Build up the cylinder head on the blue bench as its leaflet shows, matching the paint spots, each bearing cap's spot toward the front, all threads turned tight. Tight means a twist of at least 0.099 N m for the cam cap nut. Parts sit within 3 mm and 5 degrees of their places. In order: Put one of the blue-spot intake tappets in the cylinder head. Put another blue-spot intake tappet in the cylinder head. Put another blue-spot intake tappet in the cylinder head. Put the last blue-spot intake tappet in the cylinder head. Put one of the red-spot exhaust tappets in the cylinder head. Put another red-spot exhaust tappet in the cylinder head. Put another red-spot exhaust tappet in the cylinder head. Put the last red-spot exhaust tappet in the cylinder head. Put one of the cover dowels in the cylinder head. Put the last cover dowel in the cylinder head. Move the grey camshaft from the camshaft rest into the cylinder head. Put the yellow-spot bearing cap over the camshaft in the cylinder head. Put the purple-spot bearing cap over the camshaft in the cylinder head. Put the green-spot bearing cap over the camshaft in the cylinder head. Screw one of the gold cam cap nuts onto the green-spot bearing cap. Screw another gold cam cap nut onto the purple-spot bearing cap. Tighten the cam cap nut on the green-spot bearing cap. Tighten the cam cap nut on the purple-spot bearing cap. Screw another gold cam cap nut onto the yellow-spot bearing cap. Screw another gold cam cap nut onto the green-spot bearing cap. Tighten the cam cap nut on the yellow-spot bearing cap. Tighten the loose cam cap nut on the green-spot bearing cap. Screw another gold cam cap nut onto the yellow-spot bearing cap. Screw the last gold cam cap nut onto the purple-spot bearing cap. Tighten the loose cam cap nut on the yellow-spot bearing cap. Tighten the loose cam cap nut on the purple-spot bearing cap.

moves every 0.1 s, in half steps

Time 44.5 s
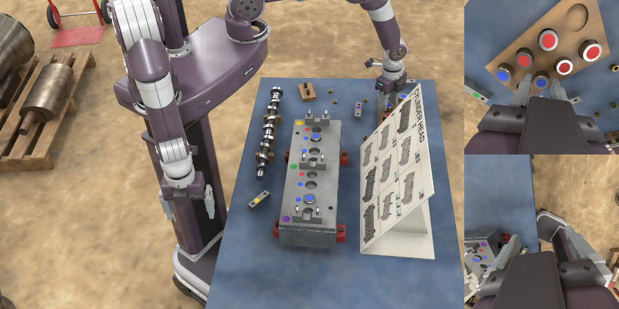C544 R445741451500600500400500507094e440616468 L601789594500600500417500444042e567671592

hold
hold
L498498499500500500479
hold
hold
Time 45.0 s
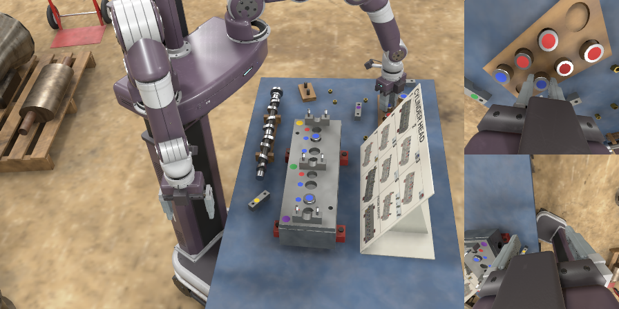C544 R445741451500600500400500507094e440616468 L601790594500600500417500444032e567672592

hold
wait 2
L496474500
L491450495
L474440477
L455442458
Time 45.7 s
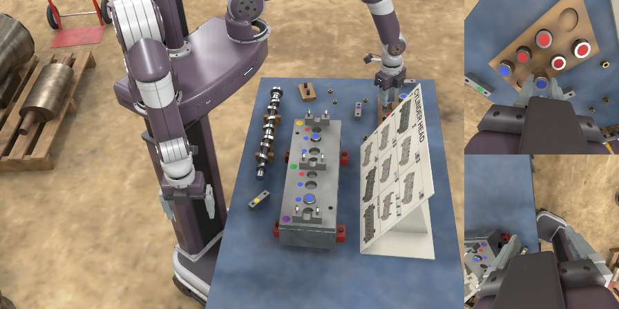C544 R445741452500600500400500507094e440616467 L599782592500600500417500444032e566662591

L440444443
L429448433499502502500
L425454428499504502500
L425458428499506502500
L425460428499506502500
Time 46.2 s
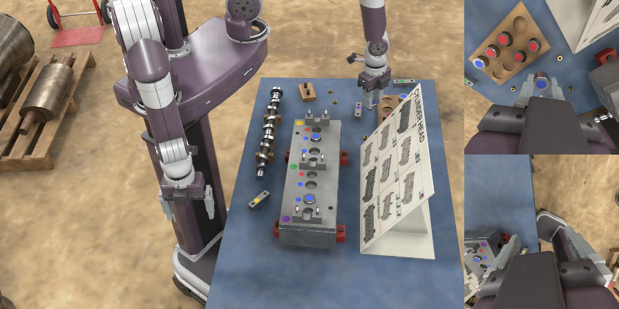C544 R445741451500600500400500507094e440616467 L581769574501600500416501446032e560644577

L423460427499504502500
L423460427499504502500
L424460430499506502500
L424468430501506503500
L423476427501506503500
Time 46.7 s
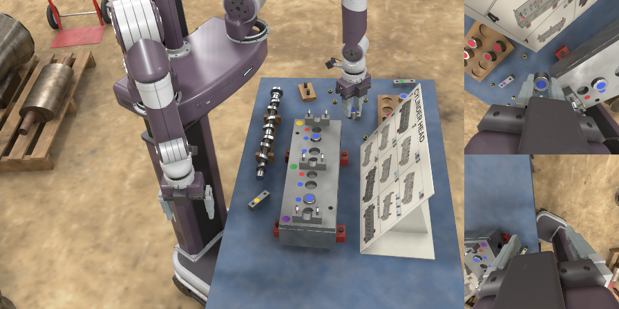C544 R444741451500600500400500507094e440616468 L561758554501600500414501450032e548632560

L420484424499506502500
L419490423
L420492424500504500500
L424494426500506500500
L434500433
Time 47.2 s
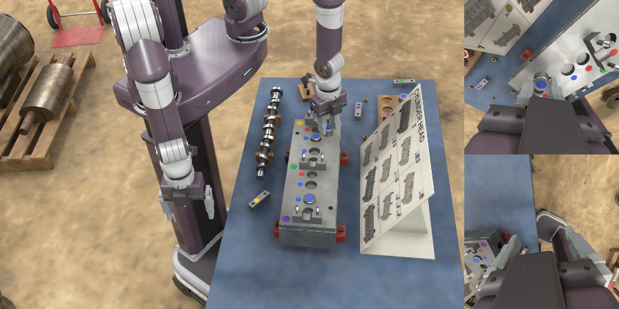C544 R444741451500600500400500507094e440616468 L539756533500600500411500454032e533629540

L444510443e445512455
Re502500496 L463516458e458520473
L479518475e475522482
L491510486e489512492
Le496504498
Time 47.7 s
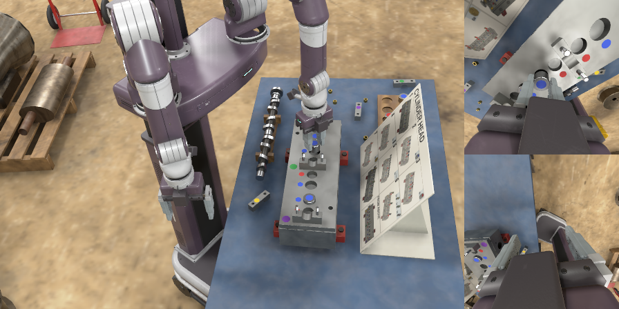C544 R444741451500600500400500507094e440616467 L530760523500600500411500454032e524633532

hold
hold
hold
hold
L500498504
L502500505
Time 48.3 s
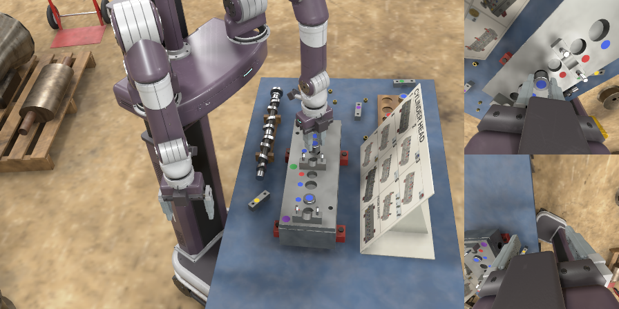C544 R444741451500600500400500507094e440616467 L530760523500600500411500454032e524633532

hold
hold
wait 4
L498500504
L498502504
L498504504
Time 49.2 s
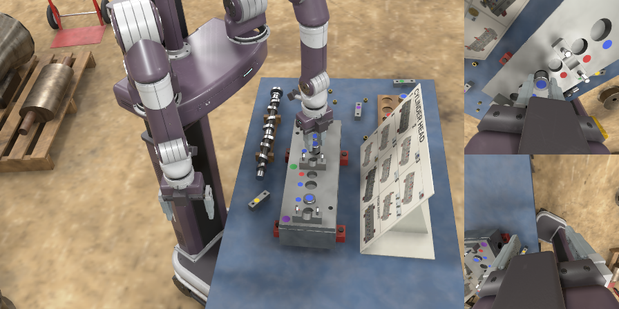C544 R444741451500600500400500507094e440616467 L530761523500600500411500454032e525634532

Re499500502 L498508504e508508484
L498510504
L499510502
L499510502
L498508504
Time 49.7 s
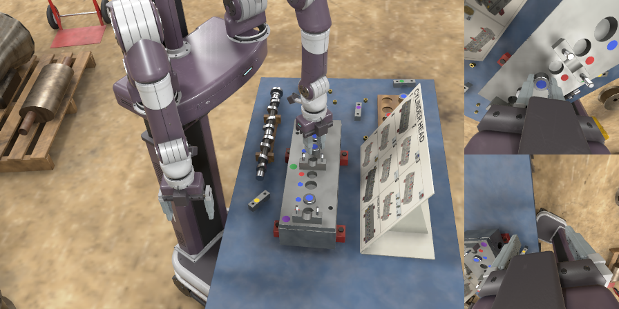C544 R444741451500600500400500507094e440616467 L530764523500600500411500454032e526636529

L500508504
L501510503
L499508502
hold
hold
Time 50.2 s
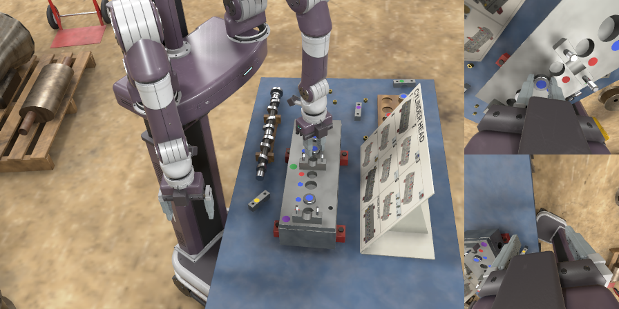C544 R444741451500600500400500507094e440616467 L530766523500600500411500454032e527639528

L499500502500500500510
L499500502500500500509
hold
hold
L501490503
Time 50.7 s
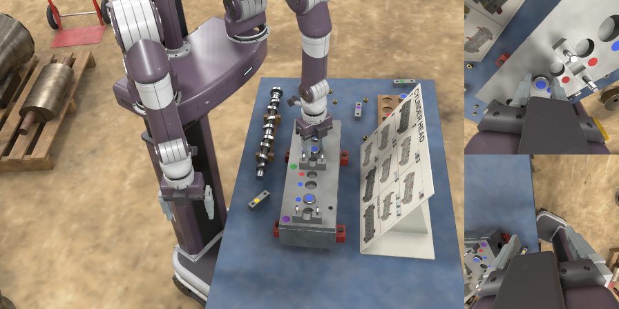C544 R444741451500600500400500507094e440616467 L530766523500600500411500454041e527639528

L501470503
L506458510500500500503
L519462524
L538474539e526478545
Re502500496 L559488556e541492558
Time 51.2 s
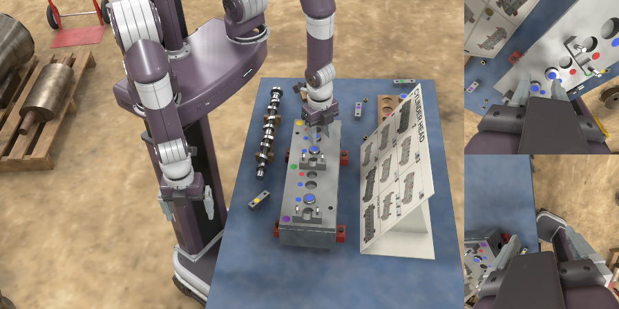C544 R444742451500600500400500507094e440616468 L536758529500600500411500454044e529631535

L571498572
L577502573
L580506572
L580506572
L580508572
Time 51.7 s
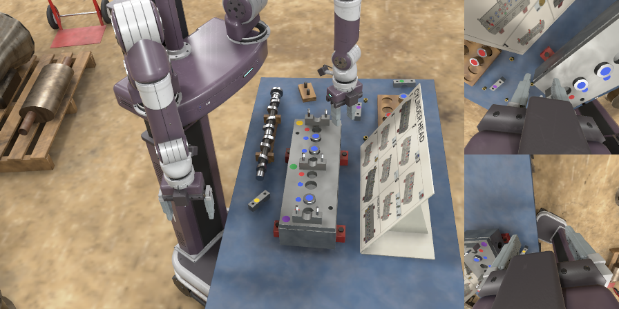C544 R445741451500600500400500507094e440616467 L557760549500600500411500454044e546632553

L581510570
L581514570
L580518572
L579522574
L577524573
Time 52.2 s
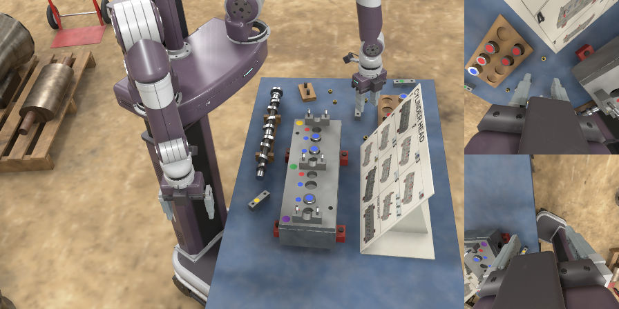C544 R445741451500600500400500507094e440616467 L579765568499600499411499454044e558639571

L574526573
L575528572
L575530572
L575530572
L573532571
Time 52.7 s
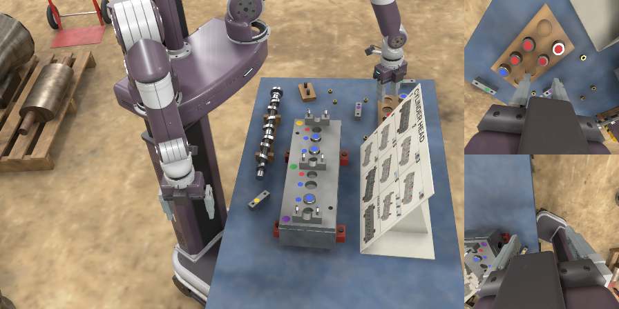C544 R445741451500600500400500507094e440616467 L599773588499600499411499454044e565652587

L572534570
L569534566
L562532558
L548530546
L531524532
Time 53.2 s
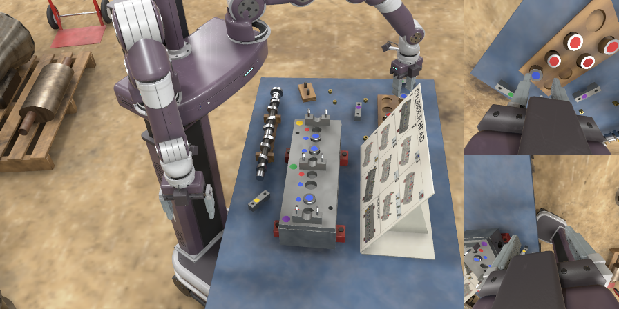C544 R445741452500600500400500507094e440616467 L615782603499600499411499454044e567673597

L517518518
L508508506
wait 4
L497498501
hold
L496498498
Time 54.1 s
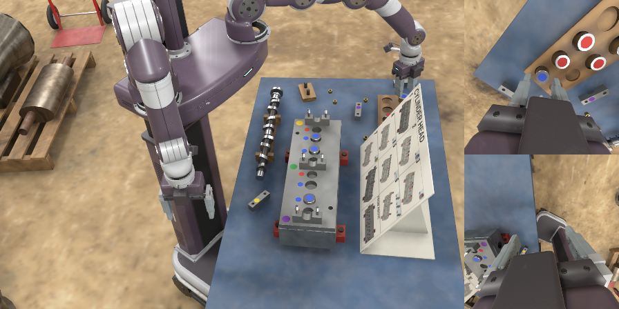C544 R445741452500600500400500507094e440616467 L617784605500600500411500454044e567678598

hold
hold
hold
L496508498
L495520497
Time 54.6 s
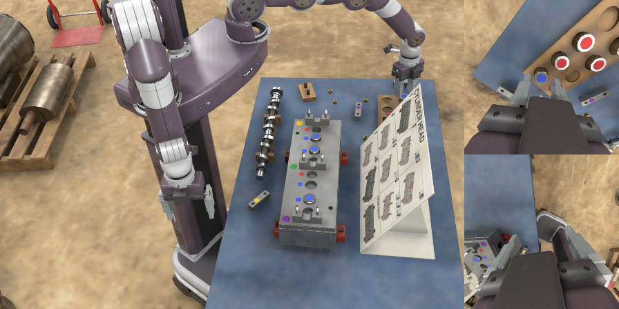C544 R445741451500600500400500507094e440616467 L617786604500600500411500454044e567679598

L496520498
L500516500
L500512500
L497510501
L497504501
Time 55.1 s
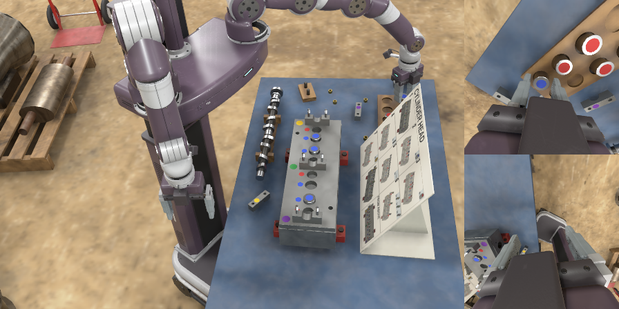C544 R445741451500600500400500507094e440616467 L617790604500600500411500454044e566685598

hold
hold
L498498499500500500477
hold
hold
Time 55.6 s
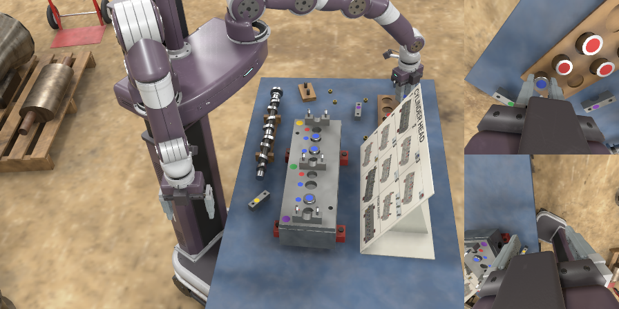C544 R445741452500600500400500507094e440616467 L617790604500600500411500454032e566685597

hold
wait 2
L496474500
L492452494
L477444474
L460446456
